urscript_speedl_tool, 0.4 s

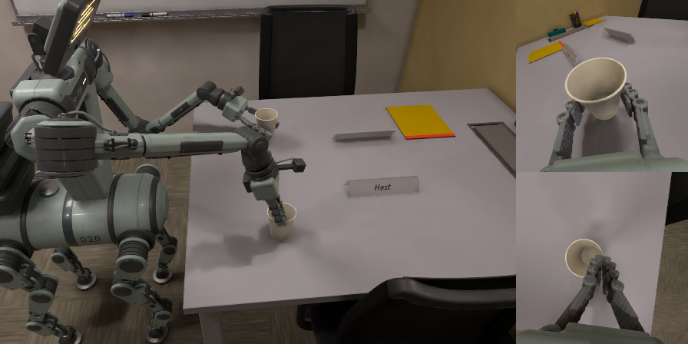R 53 708 672, 29 96 4, -6 6 -100, 2. L 38 739 1104, 86 40 -33, -36 0 -93, 57. Camera 802, 0 64 77, 100 0 0

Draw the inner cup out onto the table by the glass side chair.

speedl(in_tool([0.000, 0.000, 0.000, 0.00, 0.00, 0.00]), a=5) # right
rq_move(211) # right
speedl(in_tool([-0.075, -0.161, -0.067, 0.32, 0.01, -0.15]), a=5) # left
rq_move(131) # left
